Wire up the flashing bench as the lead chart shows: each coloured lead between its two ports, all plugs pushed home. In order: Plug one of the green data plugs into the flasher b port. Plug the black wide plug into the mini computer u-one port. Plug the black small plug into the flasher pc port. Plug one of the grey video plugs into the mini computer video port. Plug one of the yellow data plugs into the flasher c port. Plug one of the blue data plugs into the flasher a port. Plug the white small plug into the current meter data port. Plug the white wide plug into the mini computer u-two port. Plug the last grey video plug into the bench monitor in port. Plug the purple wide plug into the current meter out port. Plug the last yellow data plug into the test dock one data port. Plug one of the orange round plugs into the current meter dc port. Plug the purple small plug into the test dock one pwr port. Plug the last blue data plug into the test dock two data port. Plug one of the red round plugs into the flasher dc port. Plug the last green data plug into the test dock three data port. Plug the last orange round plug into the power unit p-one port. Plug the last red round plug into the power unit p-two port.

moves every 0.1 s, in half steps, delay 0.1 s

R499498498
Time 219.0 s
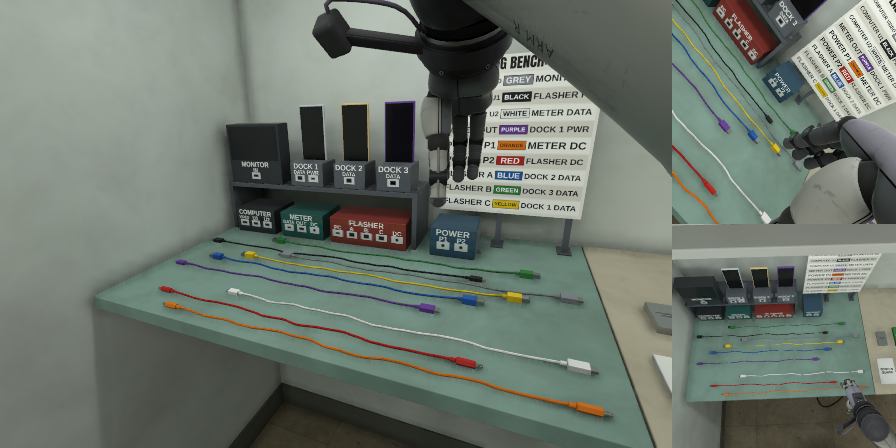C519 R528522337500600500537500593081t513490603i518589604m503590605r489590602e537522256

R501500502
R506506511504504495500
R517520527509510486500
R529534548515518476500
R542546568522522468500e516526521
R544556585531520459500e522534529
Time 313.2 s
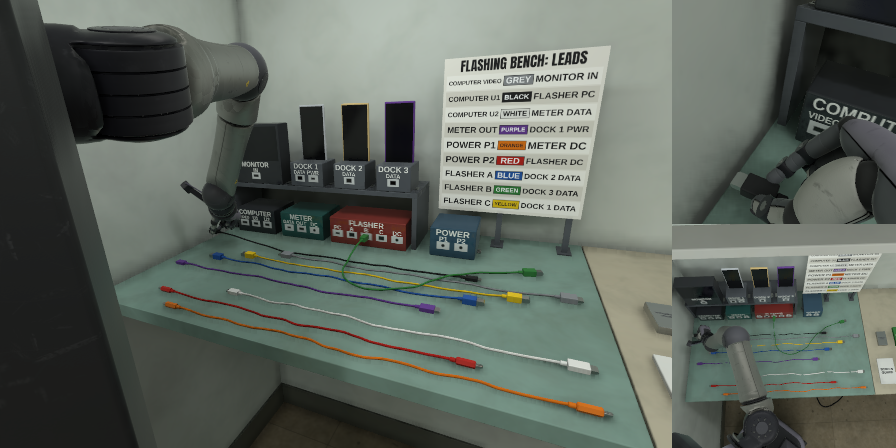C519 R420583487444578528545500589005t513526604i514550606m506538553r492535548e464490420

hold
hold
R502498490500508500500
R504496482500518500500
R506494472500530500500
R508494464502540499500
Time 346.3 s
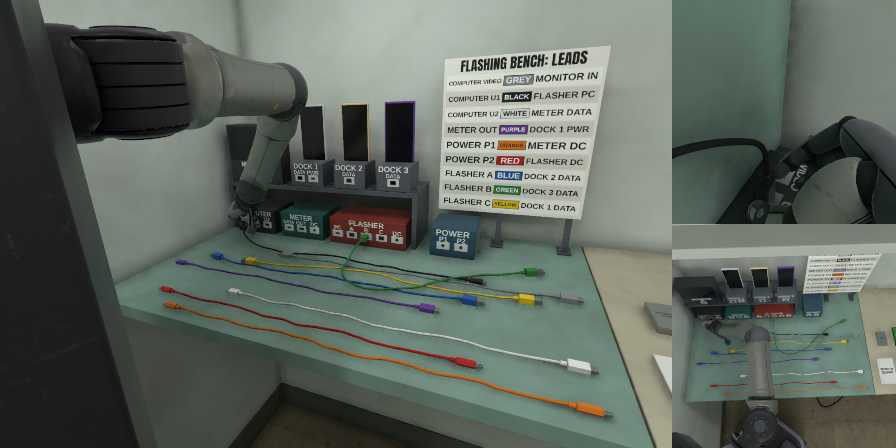C519 R441583496525571566407500536013t513522604i512558605m506536562r492534555e480499415

R532444436500522500500e535424477
R561460427500534500500e547438469
R583478425500542500500e555456462
R594492426499546498500e553476463
R597498427497548499500
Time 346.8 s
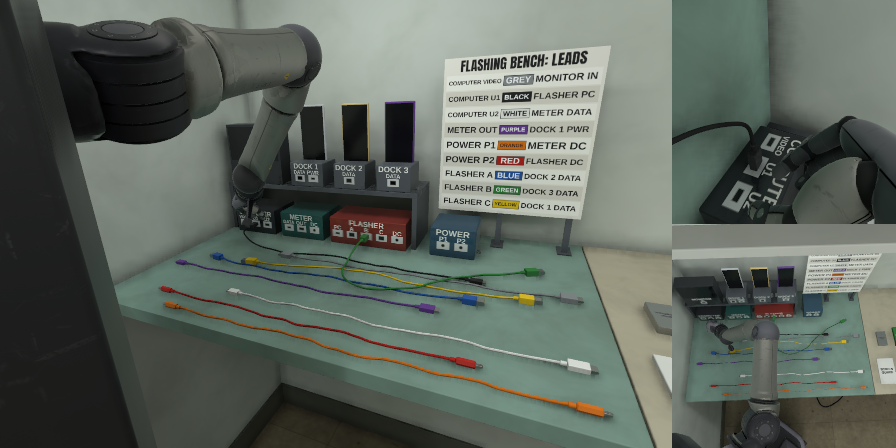C519 R450574484536571560415499552013t513522604i512558605m506536562r492534555e487486411

R595498428497548499500
R596498429500548500500
R596498429500548500500e559506449
R598498428500548500500e559508444
R596498429499548498500e548502450
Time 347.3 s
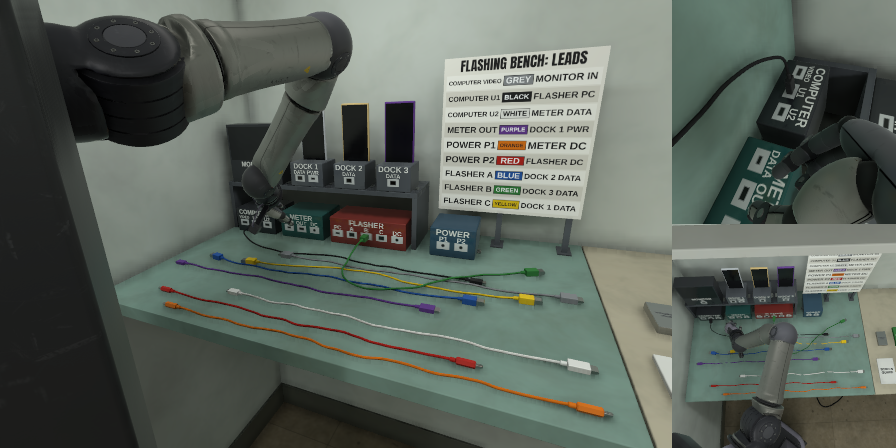C519 R471574470554571545436499577013t513522604i512558605m506536562r492534555e499484402

R596498429499548498500
R592498434499546498500
R589498438499544498500
R576496447500538500500e487456500
R562496459500530500500e484464504
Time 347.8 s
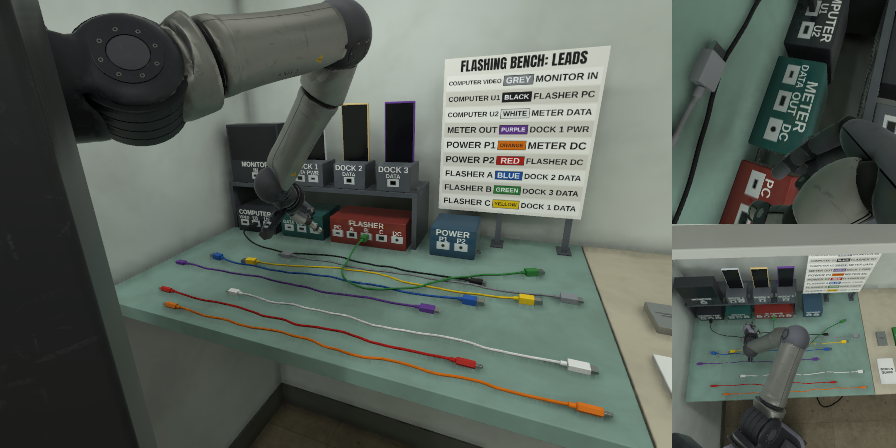C519 R490574456565572526463500593013t513522604i512558605m506536562r492534555e505481395

R538496473500520500500
R519498485
hold
hold
hold
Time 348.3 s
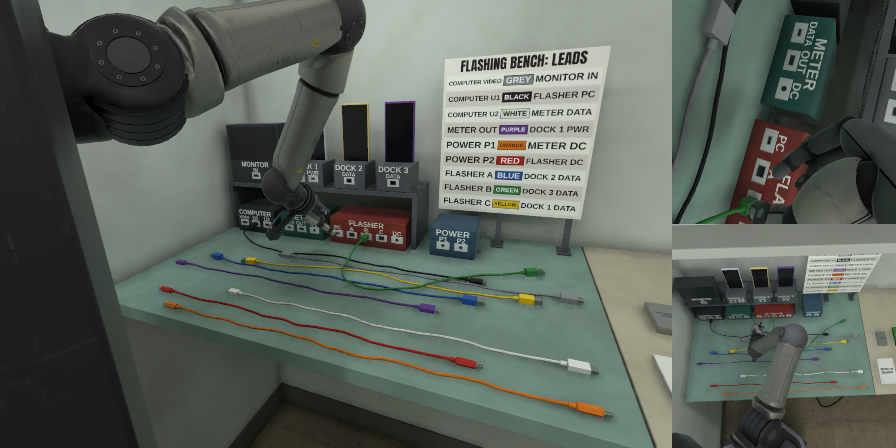C519 R497574451567572518474500597013t513522604i512558605m506536562r492534555e503476395

hold
B500500496
B502500483
B503499465
B505499448
B506499437
B507499433
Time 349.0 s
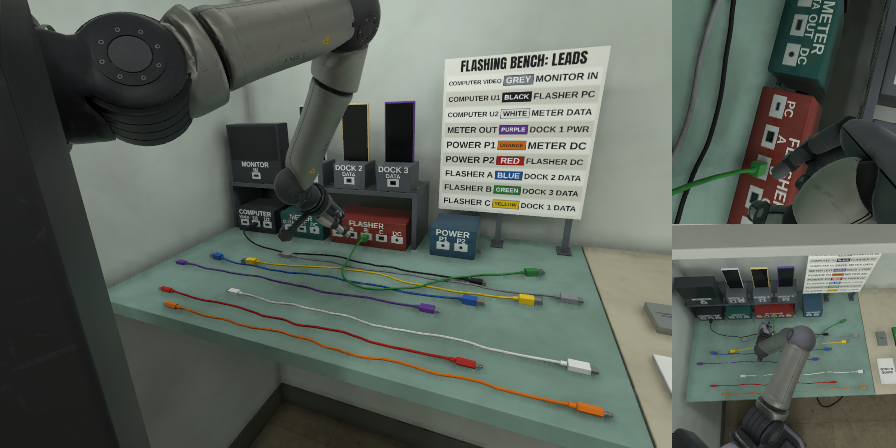C519 R508574446569572512483500598013t513522604i512558605m506536562r492534555e510476389

B506499435
B505499444
B503499459
B502499477
R498498501
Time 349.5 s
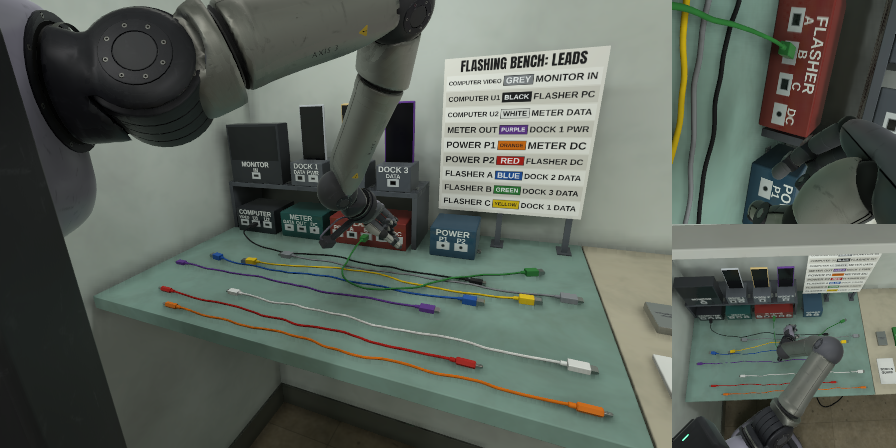C519 R532574428569572498503500600013t513522604i512558605m506536562r492534555e522476373

hold
hold
hold
hold
R523498492500510500500e490488512
R550498483500520500500e489482513
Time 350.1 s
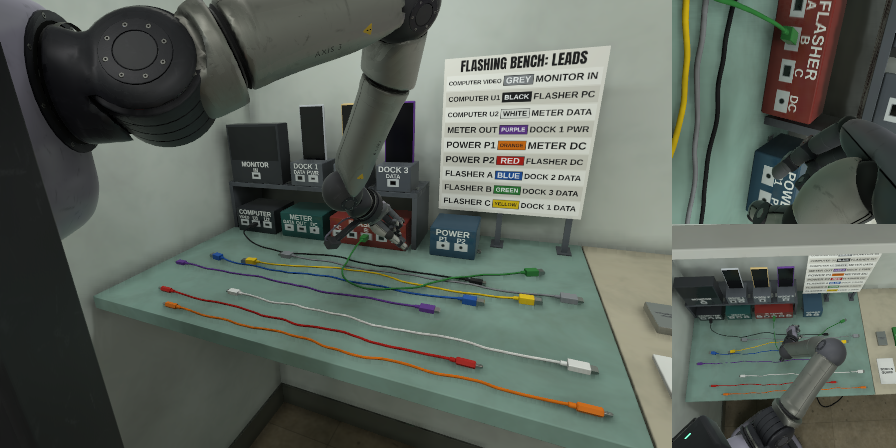C519 R534574427569572497505500600013t513522604i512558605m506536562r492534555e523476371

R585498473500532500500
R607498467500540500500
R622500461500546500500
R622502461499546498500e506510495
R599512469499538498500
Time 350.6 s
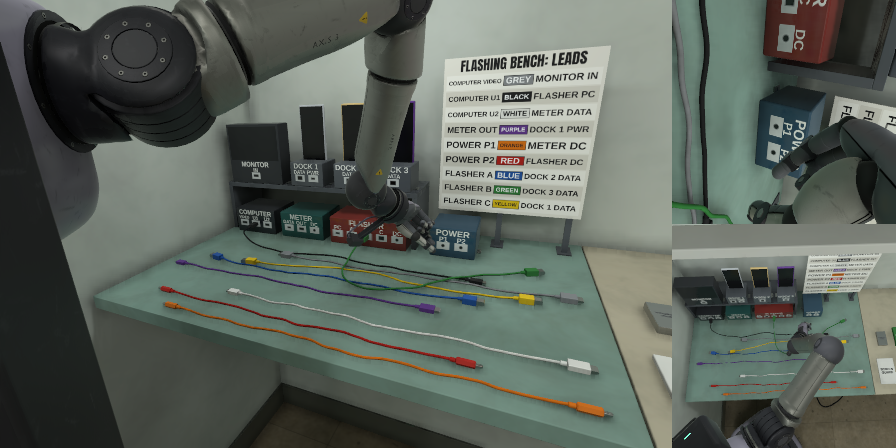C519 R550574422567572483525500597013t513522604i512558605m506536562r492534555e521474373

R571524476499526498500
R538524487500516500500
R517514493
hold
hold
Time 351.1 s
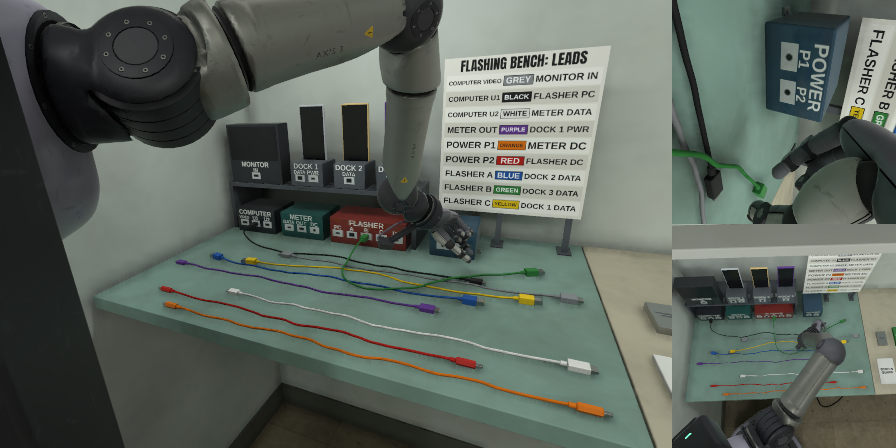C519 R564578417563572470543501590013t513522604i512558605m506536562r492534555e523479372

hold
Rt500504500i501495500
hold
Ri500495500
Rt500503500i500496500
Rt500501500i500499500
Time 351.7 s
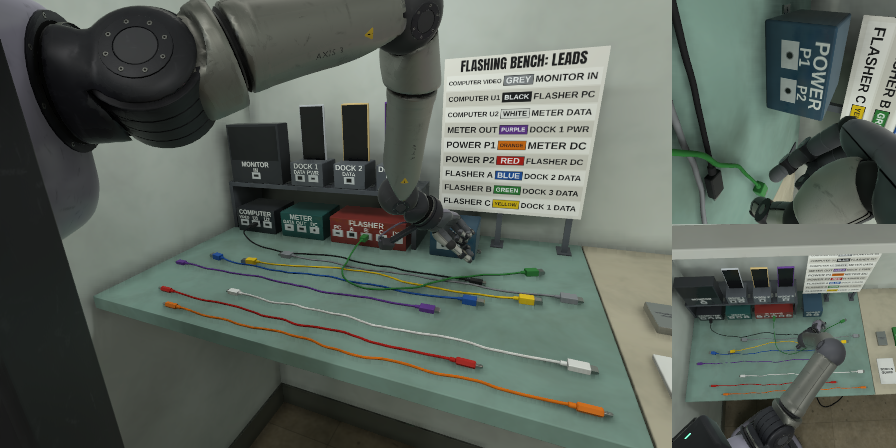C519 R564578417563572470543500590007t513525604i513553605m506536562r492534555e523479372

Rt500504499i501494498
Rt500501500i500499500
Rt500504499i501494498
Rt501511497i502488496m500500498r500500498
Rt502519492i504480491m500500497
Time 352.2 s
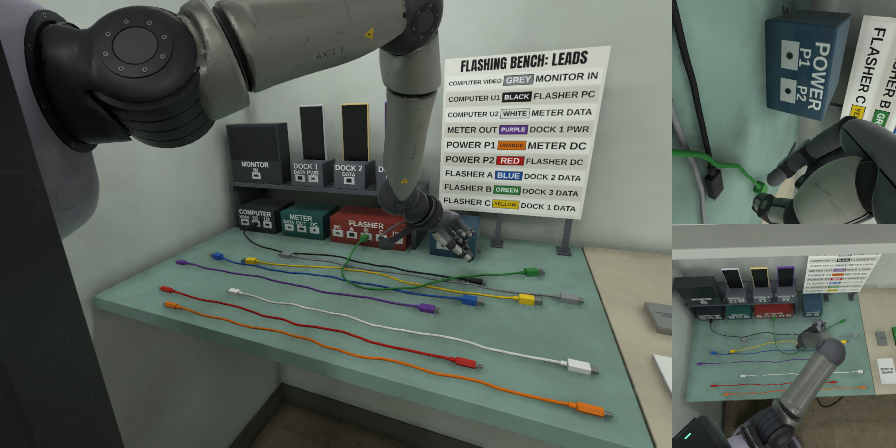C519 R564578417563572470543500590002t513528604i513549605m506536562r492534555e523479372

R508504494t500499501i500502501m499500500r500499500
R527514486500502500500t499494502i498509503r500500501
R546530476500506500500i498510503m500500502r500500502
R558544472500508500500m500500501
R551552473
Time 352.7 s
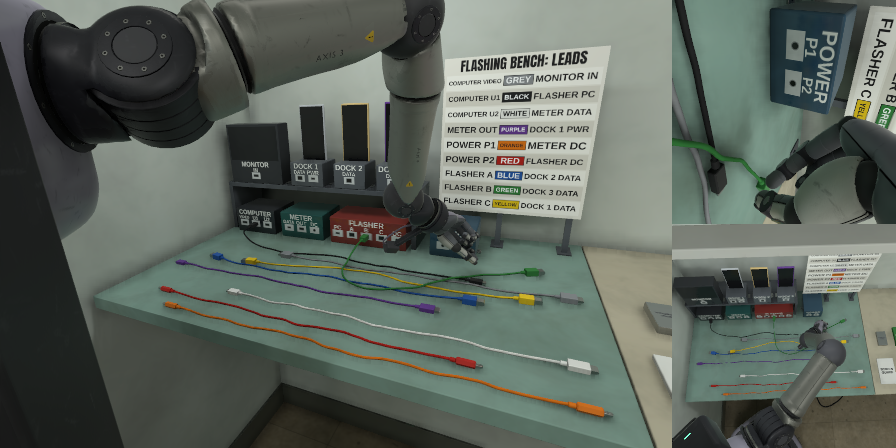C519 R568580416562572469544500590001t513529604i513549605m505537562r492534555e524481371

R534550482
R515538490501502497500t500497500i500502500
R503522494
R499508494t500496500i499504500
R497502495500500500500
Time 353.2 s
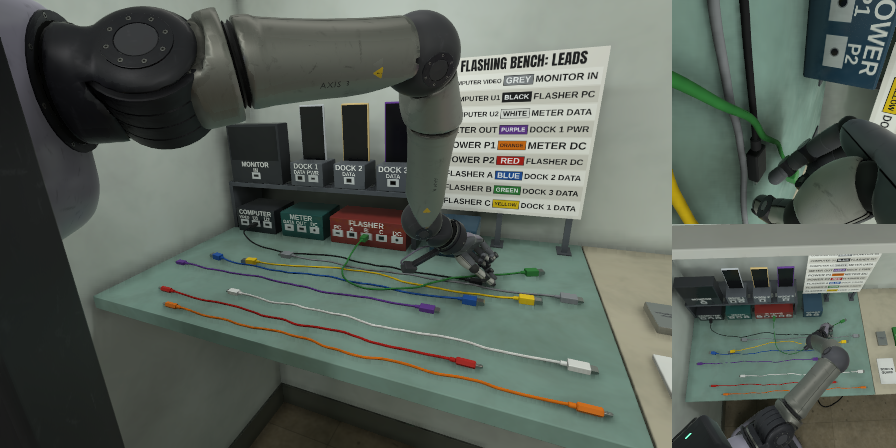C519 R575589412562572467547500588006t512526604i513552605m505537562r492534556e527492367

R492498497
R486498503i500501500
R480498508
R476498510e503508492
R474498511
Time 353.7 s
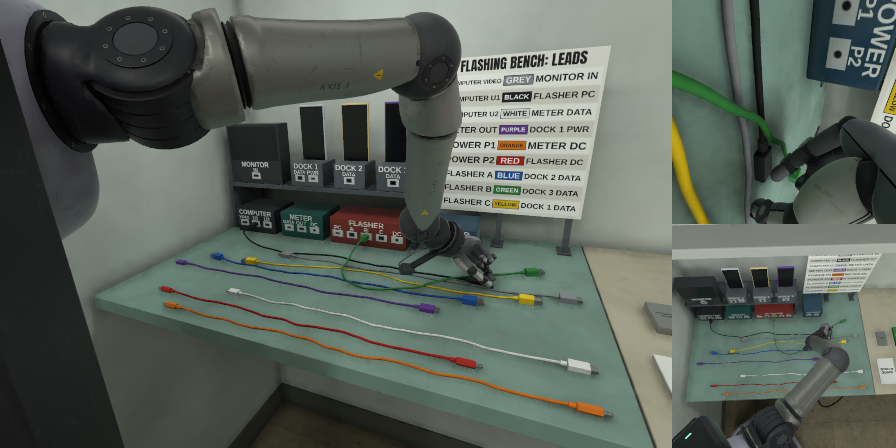C519 R573589412562572467547500588009t512524604i513555605m505537562r492534556e527492367

R472498512
R473498514
R472498512
R479500511
hold
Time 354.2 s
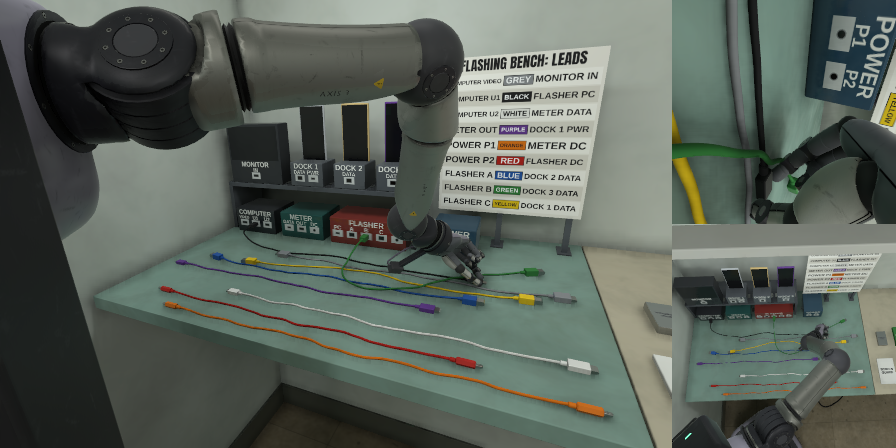C519 R568589415561572467547500588010t512524604i513555605m505537562r492534556e528494366

R493502504
hold
Rt502500501
hold
Rt503500501
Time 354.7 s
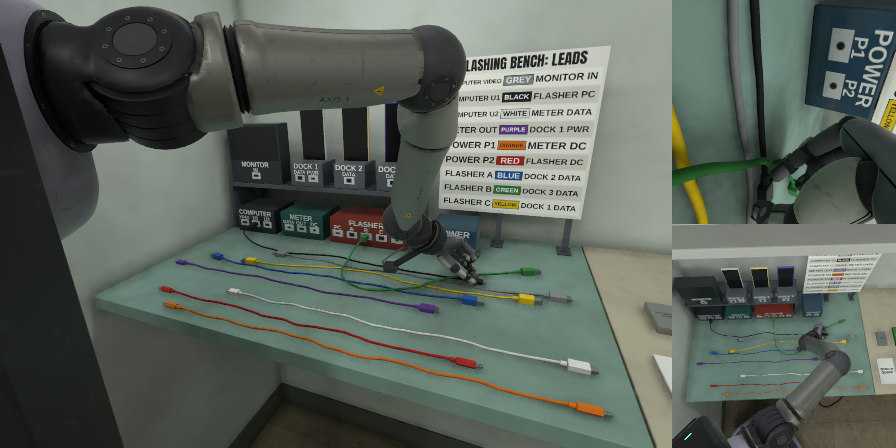C519 R567589415562572467547500588010t511524604i513555605m505537562r492534556e528496365

hold
Rt503506500i500496500
Rt502507500i500495500
Rt502507499
R499500498t501506500i501494500
Rt500502499i500496499
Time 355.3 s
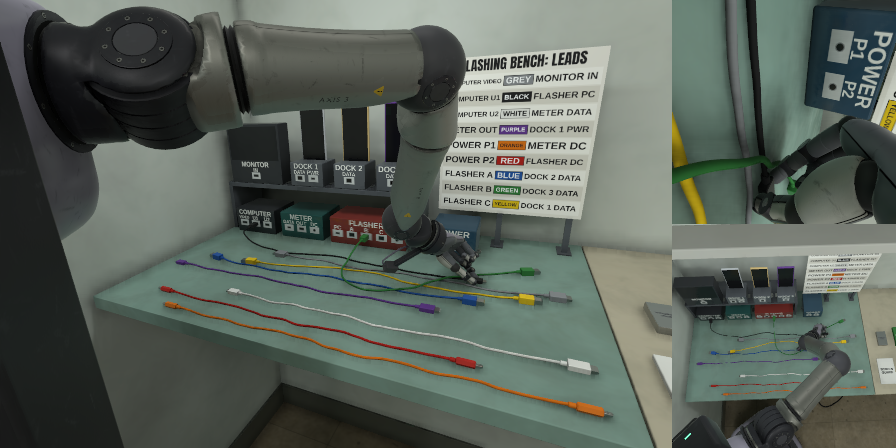C519 R567589416562572467547500588003t512529605i513553606m505537562r492534556e528496365

Rt501507498i502492498r500500499
Rt501514495i502485495m500500497r500500497
Rt502517494i503482494
hold
R499496498m500500497r500500498
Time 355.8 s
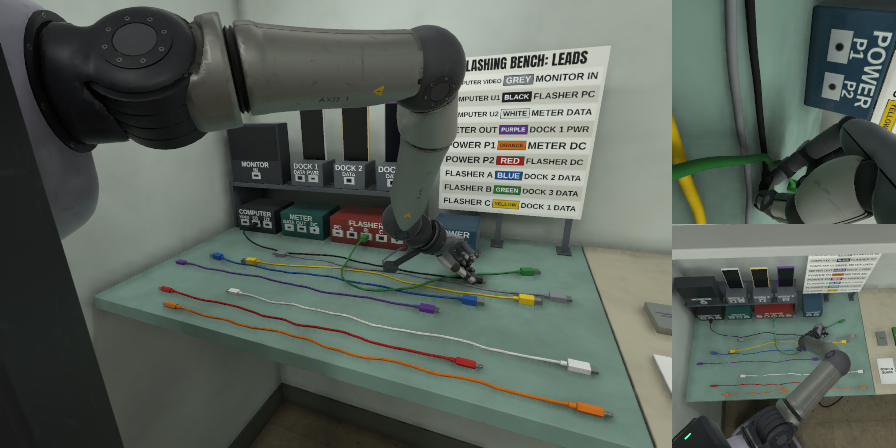C519 R567589416562572467547500588000t512531604i513551606m505537560r492534553e528496365

R499490498r500500498
R497482499m500500497r500500498
R497474499t501512497i502488496m500500497r500500498
R497472499t501508498i502491497r500500498
R499470498m500500498
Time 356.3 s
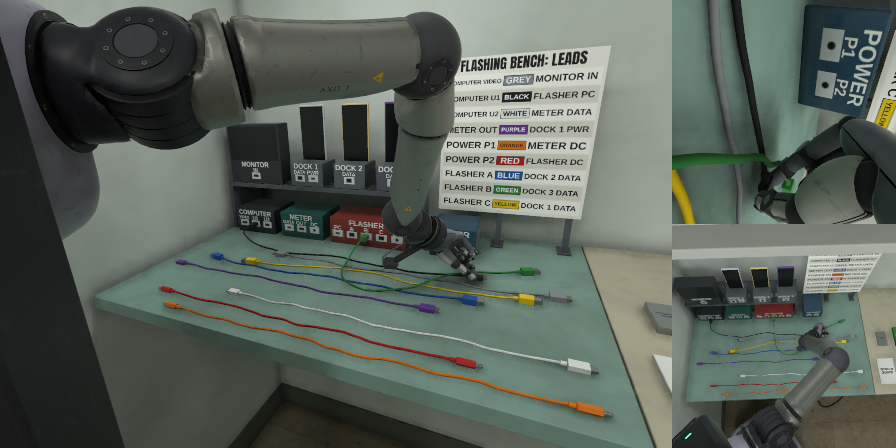C519 R567587415562572467547500588001t512530605i513551606m505537556r492534550e527492367

R499474498t501509497r500501499
R499478498i501491497
hold
R500490500
hold
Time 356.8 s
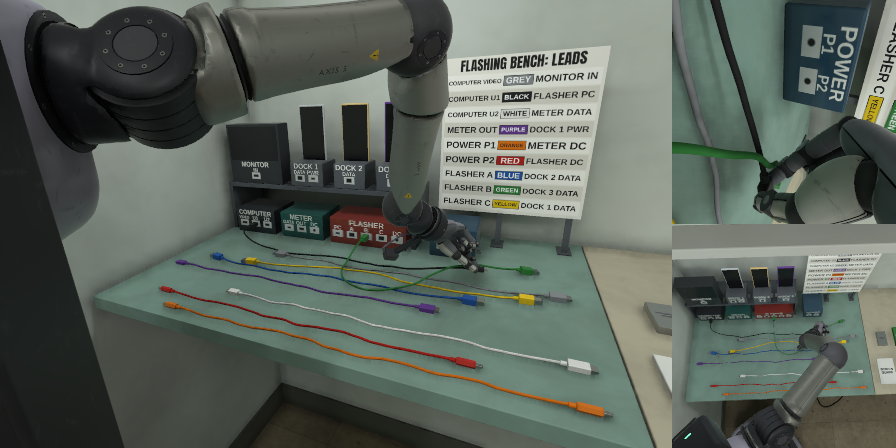C519 R567583416562572467547500588002t512530605i513551606m505537555r492535549e526486370

hold
R497498499
hold
R490494503500496500500
R476488510500488500500
R458478520500476500500
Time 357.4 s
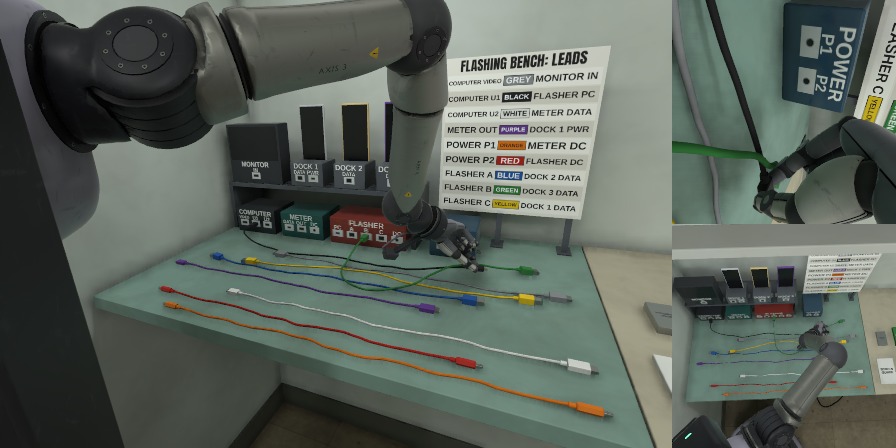C519 R566582416562572468546500589002t512530605i513551606m505537555r492535549e525485370

R441468529500466500500
R430462534500458500500e487456505
R423462538500454500500e485456506
R421464539500450500500e477454517
R418470538500450500500e476458519
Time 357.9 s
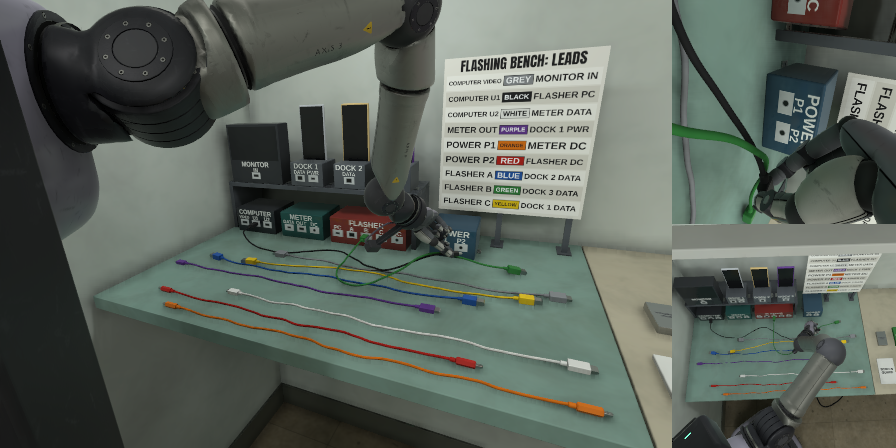C519 R554576422568572484522500597002t512530605i513551606m505537555r492535549e523477372

R418478538500450500500
R417486539500450500500
R419492540500450500500
R419496540501450502500
R421498539501450502500
